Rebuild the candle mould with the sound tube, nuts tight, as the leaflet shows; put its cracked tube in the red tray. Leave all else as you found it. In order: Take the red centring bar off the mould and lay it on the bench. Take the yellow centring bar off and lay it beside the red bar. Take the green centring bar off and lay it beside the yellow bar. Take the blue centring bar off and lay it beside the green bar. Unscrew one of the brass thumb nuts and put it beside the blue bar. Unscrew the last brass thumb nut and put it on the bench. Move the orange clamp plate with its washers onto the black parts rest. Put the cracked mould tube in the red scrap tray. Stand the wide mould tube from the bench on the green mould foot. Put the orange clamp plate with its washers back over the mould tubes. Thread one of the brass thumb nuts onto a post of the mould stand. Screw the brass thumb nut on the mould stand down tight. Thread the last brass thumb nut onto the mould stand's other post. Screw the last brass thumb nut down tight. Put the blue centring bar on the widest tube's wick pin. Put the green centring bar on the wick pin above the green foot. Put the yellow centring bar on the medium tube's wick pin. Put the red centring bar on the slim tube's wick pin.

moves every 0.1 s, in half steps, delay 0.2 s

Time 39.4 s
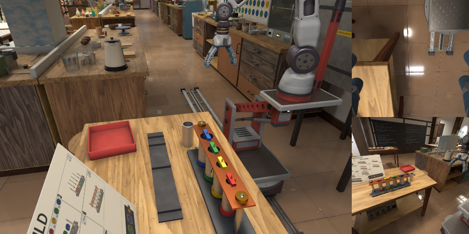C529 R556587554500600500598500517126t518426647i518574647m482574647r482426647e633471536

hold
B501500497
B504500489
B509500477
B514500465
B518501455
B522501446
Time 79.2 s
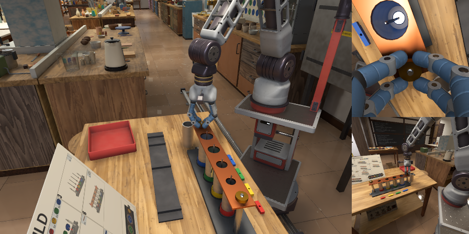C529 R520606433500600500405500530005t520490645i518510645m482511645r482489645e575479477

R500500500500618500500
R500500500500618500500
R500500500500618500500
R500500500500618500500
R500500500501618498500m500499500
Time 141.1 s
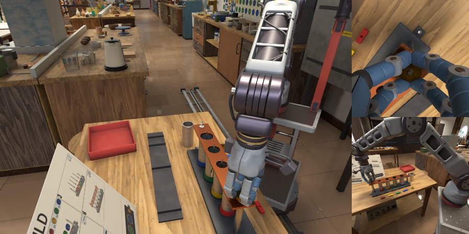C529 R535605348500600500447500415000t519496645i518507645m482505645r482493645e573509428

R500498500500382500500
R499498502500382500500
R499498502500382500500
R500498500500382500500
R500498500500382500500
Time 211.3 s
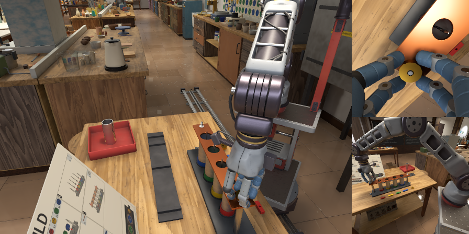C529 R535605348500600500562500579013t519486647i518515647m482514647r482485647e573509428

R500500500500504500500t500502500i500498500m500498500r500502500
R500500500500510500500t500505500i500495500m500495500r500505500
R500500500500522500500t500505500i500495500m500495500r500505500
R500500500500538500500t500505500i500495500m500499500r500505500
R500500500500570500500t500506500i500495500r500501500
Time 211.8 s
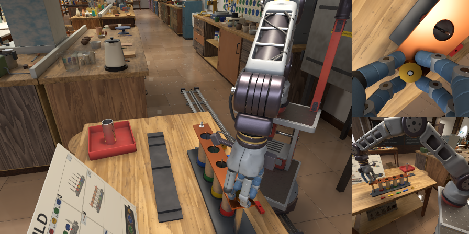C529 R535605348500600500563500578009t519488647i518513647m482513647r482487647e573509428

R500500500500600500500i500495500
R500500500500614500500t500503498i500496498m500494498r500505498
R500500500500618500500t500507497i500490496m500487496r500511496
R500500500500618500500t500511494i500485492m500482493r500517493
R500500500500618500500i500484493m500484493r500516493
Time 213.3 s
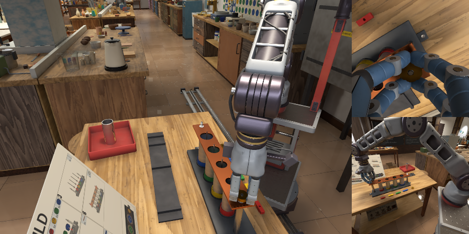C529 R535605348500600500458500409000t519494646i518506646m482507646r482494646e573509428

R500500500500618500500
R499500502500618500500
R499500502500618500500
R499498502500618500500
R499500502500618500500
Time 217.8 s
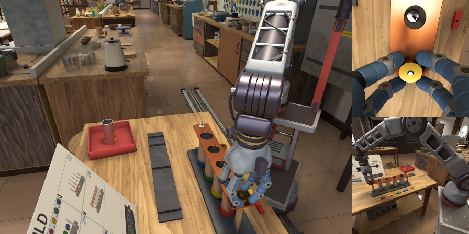C529 R535606348500600500587500549013t518485647i518515647m482515647r482485647e573510428

R500500500500476500500
R500500500500496500500
hold
Rt500503500i500498500m500497500r500502500
R500500500500504500500t500506500i500495500m500494500r500505500
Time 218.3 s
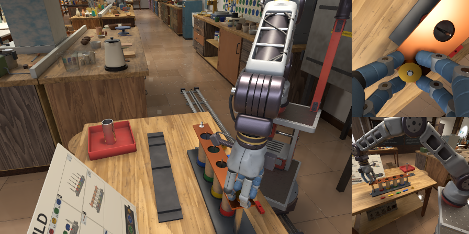C529 R535605348500600500560500580013t518485647i518515647m482515647r482485647e573510428

R500500500500510500500t500506500i500495500m500494500r500505500
R500500500500522500500t500501500i500495500m500498500r500505500
R500500500500538500500i500494500m500499499r500501500
R500500500500570500500i500494500
R500500500500600500500t500506498i500495498m500492497r500506498
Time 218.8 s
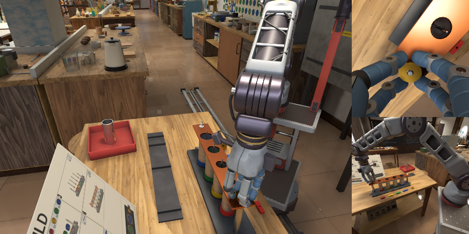C529 R535605348500600500569500572004t518489647i518509647m482512648r482490647e573510428

R500500500500614500500t500510496i500491495m500486495r500511495
R500500500500618500500t500512495i500487493m500483493r500515493
R499500502500618500500t500511495i500487493m500485493r500514493
R499500502500618500500
R499498502500618500500
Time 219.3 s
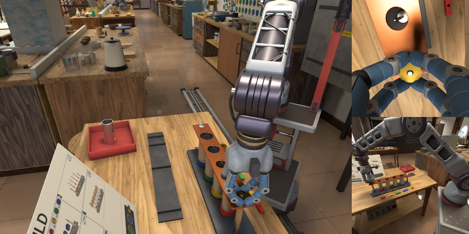C529 R535606348500600500599500485000t519494646i518505646m482507646r482493646e573510428

R500498500500618500500
R500498500500618500500
R499498502500618500500
R499498502500618500500
R499498502501618498500
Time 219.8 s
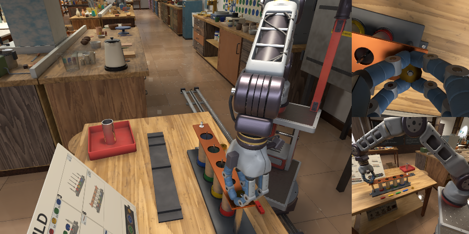C529 R535606348500600500533500405000t519495645i518505646m482507646r482493646e573509428

R499498502501618498500
R499498502502618501500
R499498502502618501500
R499498502500618500500
R499498502500618500500
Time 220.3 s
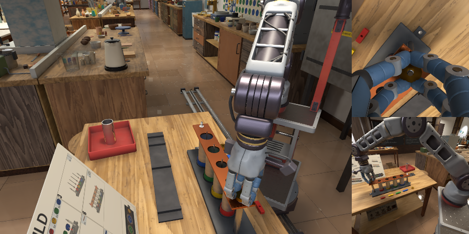C529 R535606348500600500431500428000t519495645i518505646m482507646r482493646e573510428

R499498502500618500500
R499498502500618500500
R499498502500618500500
R499498502500618500500
R502498501500618500500
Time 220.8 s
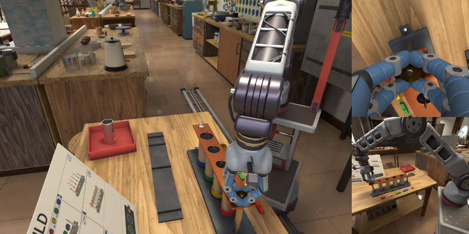C529 R535606348500600500404500528000t519495645i518504645m482507646r482493646e573510428

R500498500502618501500
R500498500502618501500
R500498500500618500500
R500498500500610500500
R500498500500570500500
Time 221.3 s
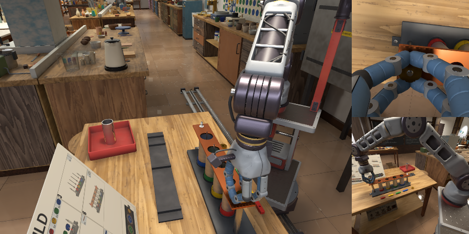C529 R535606348500600500481500598000t519495645i518504645m482507646r482493646e573510428

R500498500500526500500
Rt499506497i500491495m500488495r500511495
Rt499504498i500493496m500491496r500509496
hold
Rt499505498m500490496
hold
R500496500
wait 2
R500496500500498500500t499504498i500494497m500492496r500508497
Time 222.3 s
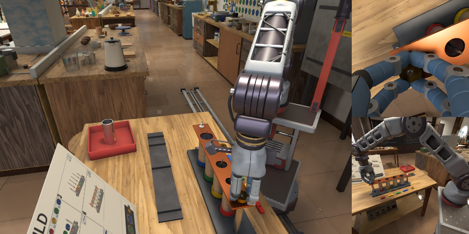C529 R535606348501600500522500597000t519495646i518505645m482507646r482493646e573510428

R500496500500492500500t499499499i500500499m500498498r500502498
R500498500499480502500t499493501i500507501m500505500r500495500
R500498500499462502500t499491501i500508501m500507500r500493500
R500496500500430500500t499491501i500508501m500508501r500493501
R500500500500400500500t500494501i500506501m500507501
R499502502500386500500t500498500i500502500r500499500
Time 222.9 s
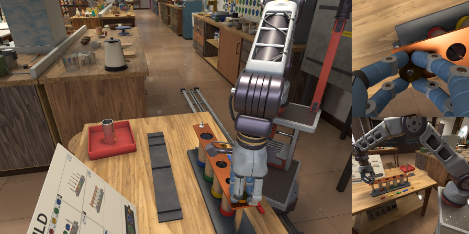C529 R535606348500600500507500600006t518489646i518511646m482510646r482489646e573509428

R500500500500382500500t500501500m500501500
R500500500500382500500i500499500m500498500r500501500
R500500500500382500500
R500500500500382500500
R500500500500382500500
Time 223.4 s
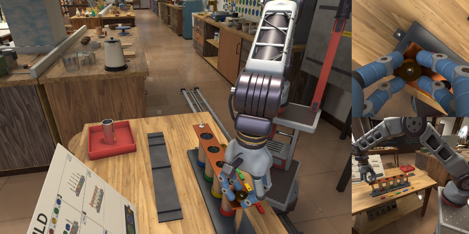C529 R535605348500600500419500558014t518485647i518515647m482516647r482485646e573509428

R500502500500382500500
R500500500500384500500
R500500500501384498500
R500500500501382498500
R500502500500382500500
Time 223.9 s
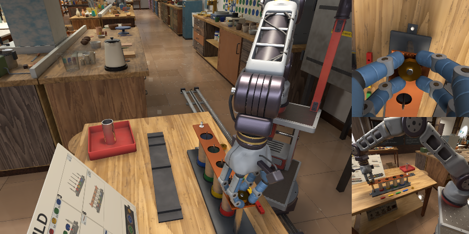C529 R535606348500600500411500455013t518485646i518515647m482514647r482486646e573509428

R502500501498382499500
R500500500500382500500
R500500500500382500500
R500500500500382500500
R500500500500382500500
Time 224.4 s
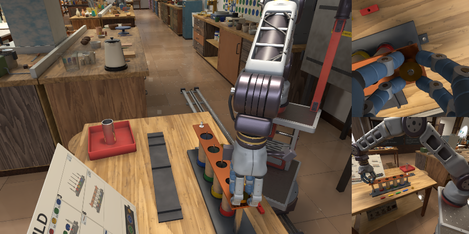C529 R535606348500600500499500400013t518485646i518515647m482514647r482486646e573509428

R500500500500382500500
R500500500500384500500
R500500500500384500500
R500500500500382500500
R500500500500382500500
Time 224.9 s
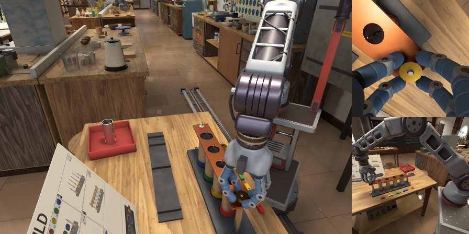C529 R535606348500600500588500453013t518485646i518515647m482514647r482486646e573509428

R500500500500382500500
R500500500500382500500
R500500500500390500500
R500500500500430500500
hold
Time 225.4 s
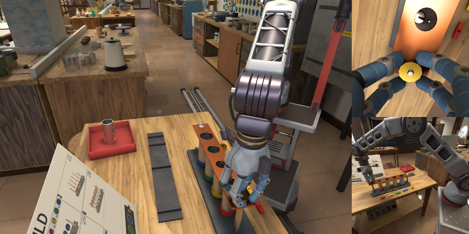C529 R535606348500600500582500557013t518485646i518515647m482514647r482486646e573509428

hold
hold
hold
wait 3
R500502500500504500500t500503500i500496500m500496500r500503500
R500502500500510500500t500505500i500495500m500495500r500505500
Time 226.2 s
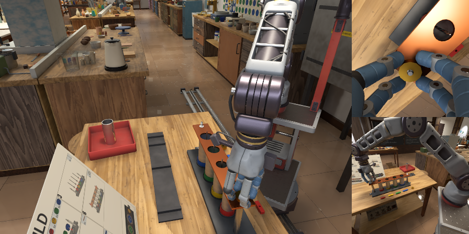C529 R535606348500600500561500579013t518485646i518515647m482514647r482486646e573509428

R500500500500520500500i500494500m500495500
R500500500500536500500t501500500i500494500m500500499r500505500
R500500500500570500500t500499500i500494500r500500499
R500500500500600500500t500503499i500496498m500495498r500503499
R500500500500614500500t500508497i500492495m500489496r500508496
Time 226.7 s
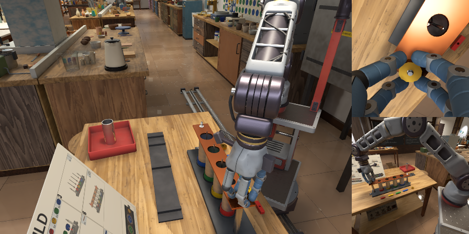C529 R535606348500600500577500563004t519488647i518508647m482512647r482490647e573510428

R500500500500618500500t500511496i500488493m500484494r500513494
R500500500500618500500t500509496i500487493m500486494r500513494
R499498502500618500500r500513494
R499498502500618500500t500507497m500487495
R499498502500618500500
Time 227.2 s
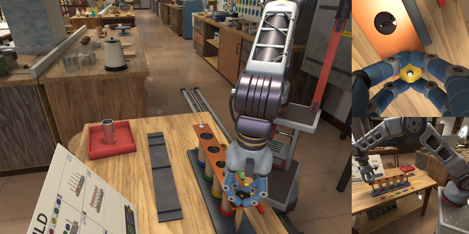C529 R535606348500600500593500464000t519494645i518505645m482507645r482493645e573510428

R500498500501618498500
R499498502501618498500t499506497m500487494
R499498502500618500500
R499498502502618501500
R499498502500618500500
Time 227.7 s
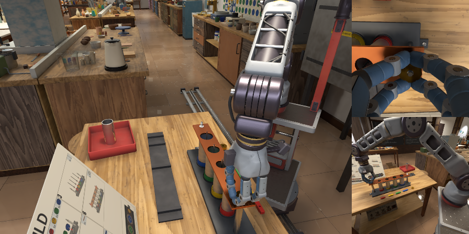C529 R535606348500600500511500401000t519495645i518505645m482507645r482493645e573510428

R499498502500618500500
R499498502500618500500
R499498502500618500500
R499498502500618500500
R499498502500618500500
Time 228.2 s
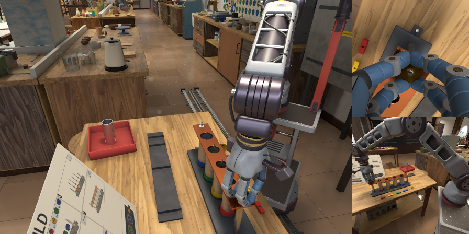C529 R535606348500600500417500445000t519495645i518505645m482507645r482493645e573510428

R499498502500616500500
R502498501500616500500
R502498501500618500500
R500498500500618500500
R500498500500618500500
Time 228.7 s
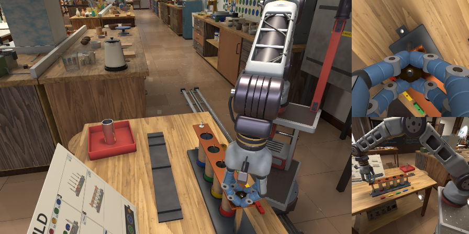C529 R535606348500600500412500548000t519494645i518504645m482507645r482493645e573510428

R500498500500618500500
R500498500500618500500
R500498500500610500500
R500498500500570500500
hold
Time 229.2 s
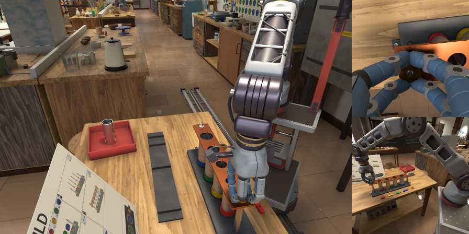C529 R535606348500600500502500600000t519495645i518504645m482507645r482493645e573510428

R500498500502504501500t499505498i500490496m500489496r500511496
Rt499503499i500493497m500491497r500509497
hold
Rt499504498i500492496m500491496
R500498500500496500500t499501499i500496498m500495497r500505497
R500498500500490500500t499496500i500504500m500502499r500498499
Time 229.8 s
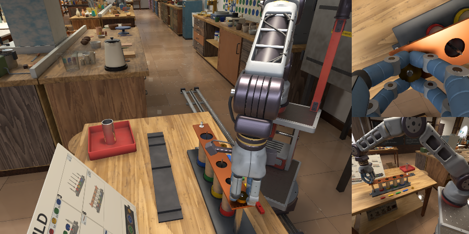C529 R535606348500600500523500597000t519494645i518505646m482507646r482493646e573510428

R500498500500480500500t499492502i500509501m500507501r500494501
R500498500500464500500t500492502i500509501m500508501r500494501
R500500500500430500500t500494501i500508501m500507501r500494501
R500502500498400499500m500505500
R500502500498386499500t500500499i500501500m500501500r500499500
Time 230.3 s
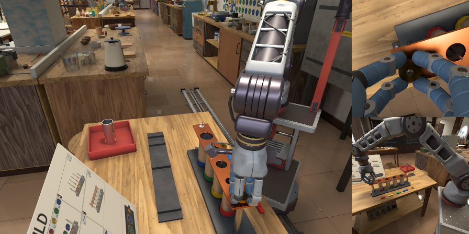C529 R535606348500600500500500600011t518486647i518513647m482513646r482487647e573510428

R499500502500382500500t500501500i500499500
R500500500500382500500m500499500
R500500500500384500500m500499500
R500500500498384499500
R500500500498382499500
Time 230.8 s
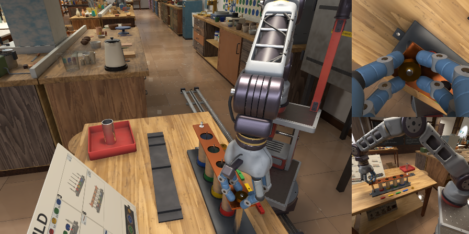C529 R535606348500600500419500558014t519485647i518515647m482515646r482485647e573510428

R500500500500382500500
R500500500500382500500
R500500500500382500500
R500500500500384500500
R500500500500384500500
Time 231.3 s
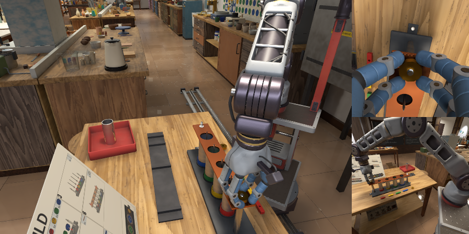C529 R535606348500600500411500455013t519485647i518515647m482515646r482485647e573510428

R500500500500382500500
R500500500500382500500
R500500500500382500500
R500500500501382498500
R500500500501384498500
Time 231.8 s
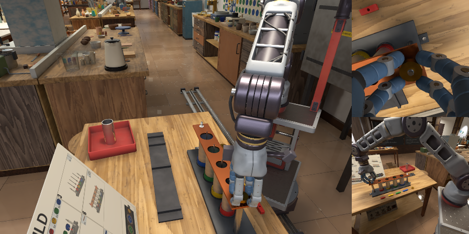C529 R535606348500600500498500400013t519485647i518515647m482515646r482485647e573510428

R500500500500384500500
R500500500498382499500
R500500500500382500500
R500500500500382500500
R500500500500382500500
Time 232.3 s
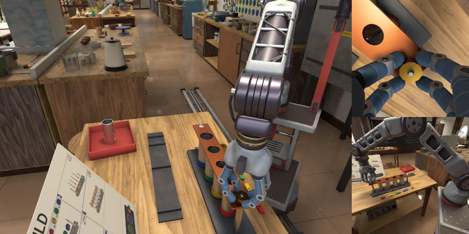C529 R535606348500600500588500452013t519485647i518515647m482515646r482485647e573510428

R500500500500384500500
R500500500500384500500
R500500500500390500500
R500500500500430500500
hold
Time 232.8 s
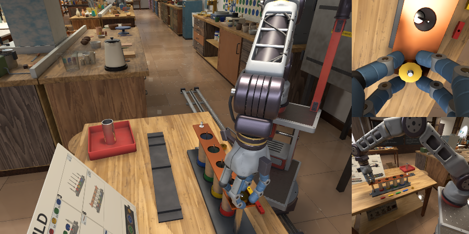C529 R535606348500600500583500556013t519485647i518515647m482515646r482485647e573510428

R500500500500496500500
hold
hold
R500500500500504500500t500502500i500498500m500499500r500502500
R500500500500510500500t500505500i500495500m500495500r500506500
R500500500500522500500t500505500i500495500
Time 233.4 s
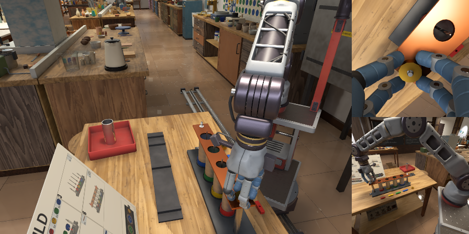C529 R535606348500600500562500579013t519485647i518515647m482515646r482485647e573510428

R500500500500538500500t500505500i500494500m500495500r500506500
R500500500500568500500t500506500i500494500m500501500r500501500
R500500500500598500500t500504499i500497499m500498499r500502499
R500500500500612500500t500507497i500490496m500489496r500511496
R500500500500614500500t500513494i500482491m500480492r500520491
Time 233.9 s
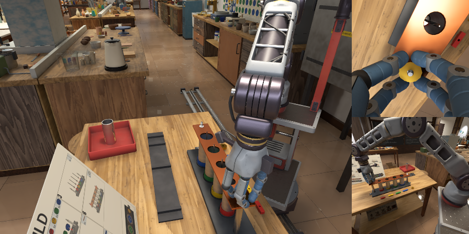C529 R535606348500600500583500556000t519492647i518508647m482511647r482491647e573510428

R500500500500614500500t500516491i500476487m500476488r500524487
R500500500500616500500
R500498500500616500500m500479489
R499498502500616500500
R499498502500614500500
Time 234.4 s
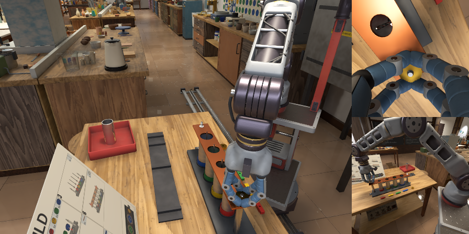C529 R535606348500600500584500446000t520497645i518504646m482506645r482496645e573510428

R499498502502614501500
R499498502502616501500r500520489
R499498502500616500500
R499498502500614500500
R499498502500614500500
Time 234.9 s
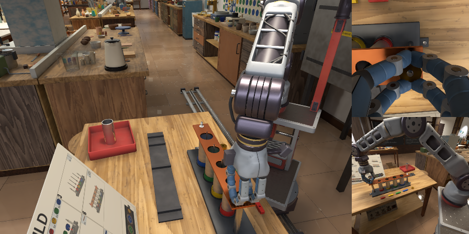C529 R535606348500600500493500400000t520497645i518504646m482505645r482497645e573510428

R499498502500616500500
R502498501500612500500
R502498501500596500500
R500498500500578500500t498512495i500483491m500483492r500516492
R499498502502570501500t498513494i500481489m500481490r500517490
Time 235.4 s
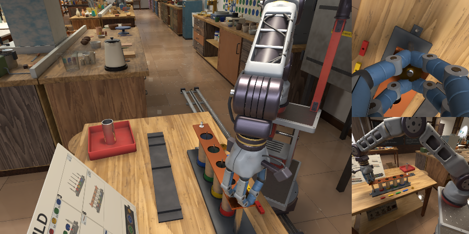C529 R535606348500600500411500455000t520495645i518504646m482506645r482498645e573510428

R500498500502568501500t498512494i500483490m500483491r500516491
R500498500500568500500t498510495i500485492m500485493r500514493
R500498500500568500500i500486493m500486493r500513493
R500498500500568500500t498511495i500484492m500484492r500515492
R500498500500568500500t498513493i500482490m500482490r500517490
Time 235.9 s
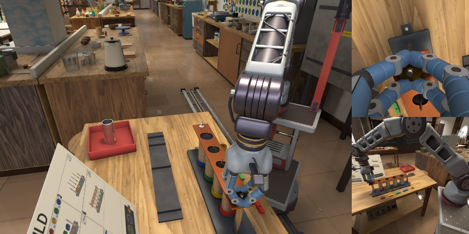C529 R535606348500600500401500512000t520495646i518503645m482505645r482498645e573510428

R500498500500568500500t498515492i500480489m500479489r500519489
R500498500500564500500i500480488
R500498500500548500500
R500498500502534501500r500516490
R500500500500496500500
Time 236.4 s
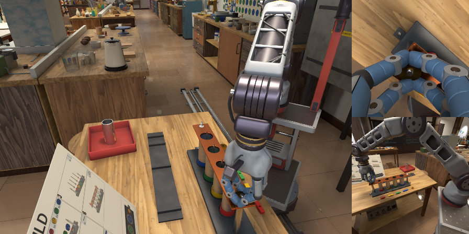C529 R535606348500600500426500567000t520495646i518503645m482506646r482500644e573510428

Rm500479488
hold
Rr500517490
hold
Rm500480489
Rt499509495i500487493m500487493r500510494
R500502500t499496498i500503498m500502498r500494499
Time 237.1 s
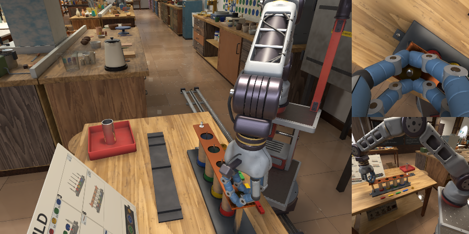C529 R535606348500600500430501571000t520495646i518503645m482505645r482500644e573510428

R500500500t499486501i500515501m500514501r500482502
Rt499485502i500518502m500516502r500480503
R500496500t498487502i500520503m500516502r500478504
Rt499496500i500515501m500507500r500483502
R500496500i500504500m500501500r500496501
R500492500i500498500r500502500
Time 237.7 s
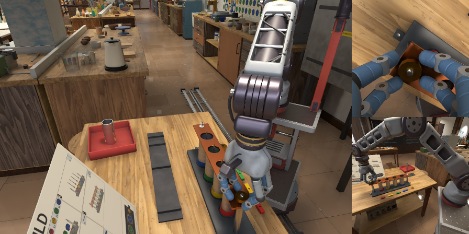C529 R535606348500600500430501571028t518478647i518523647m482522646r482477647e573510428

R500484500i500496500r500505500
R502476501500498500500
R501466510500486500500
R502458523500472500500
R503462552500454500500
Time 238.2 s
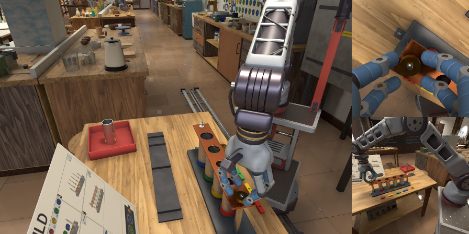C529 R535601349500600500427501568025t518479646i518521646m482521647r482480647e574507430

R507474580500436500500
R509490607500418500500
R512506621500402500500
R511518627501394498500
R510524624503392499500
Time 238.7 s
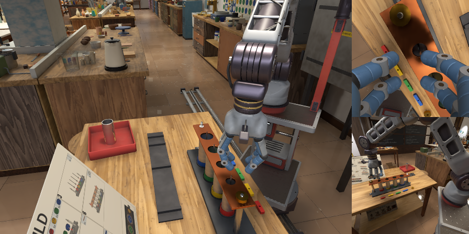C529 R537596368500600499402500520025t518479646i518521646m482521647r482480647e577495442

R511528620502390501500
R513530616500390500500
R511532615501390498500
R509534614500392500500
R509538614500394500500
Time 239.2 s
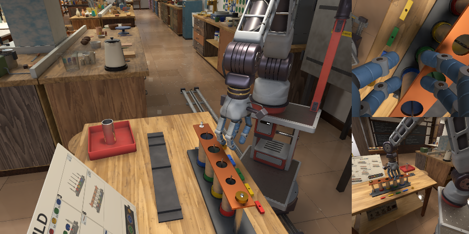C529 R540603401500600500431500427025t518479646i518521646m482521647r482480647e581482462

R510540612502394501500
R509552607502394501500
R508568604502396501500
R507580584501406498500
R506584558501422498500
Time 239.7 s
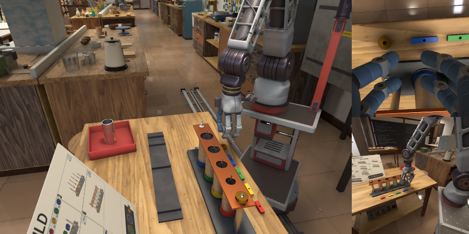C529 R543615431500600500523500403025t518479646i518521646m482521647r482480647e583477474

R503572530502444501500
R502550513502462501500
R501528503500480500500
hold
hold
